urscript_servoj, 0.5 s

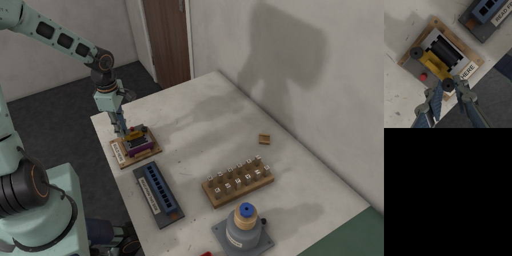R joints -85 25 -39 124 25 40 58, 267 304 112, -2 -1 -100, -48 -88 2, 22. Torso joints 312. Base. Camera 275 -428 779, 23 66 -71, 92 -39 -6
servoj([-1.4895, 0.4317, -0.6799, 2.1566, 0.4307, 0.7066, 1.0103])
rq_move(215)
set_torso([0.312])
set_base([0.000, 0.000, 0.0000])

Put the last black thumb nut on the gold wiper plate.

servoj([-1.4512, 0.4786, -0.6341, 2.1681, 0.4844, 0.6551, 0.9753])
rq_move(255)
set_base([0.000, 0.000, -0.0001])
